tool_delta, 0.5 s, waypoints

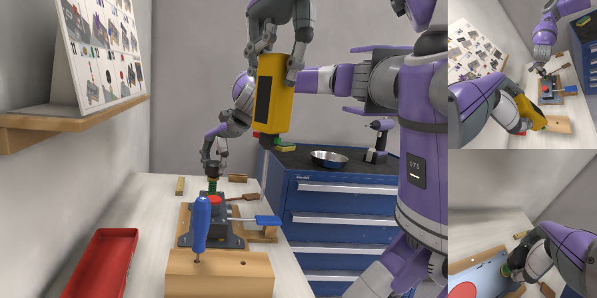R -6 248 720, -1 100 -1, -62 0 78, 44, tips 16 16 124, 24 75 125, 7 75 125, -11 43 56. L 72 -4 400, 1 100 -2, 56 -2 -83, 35, tips 15 -20 124, 24 -70 125, 6 -70 125, -10 -43 56. Base. Camera 403, 2 26 96, 100 -9 0

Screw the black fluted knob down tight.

R499499500499498489507t500497500i499504500m500504500r500500500 L500500499500500499485t505455482i497524492m499521491r500500500 B500500500
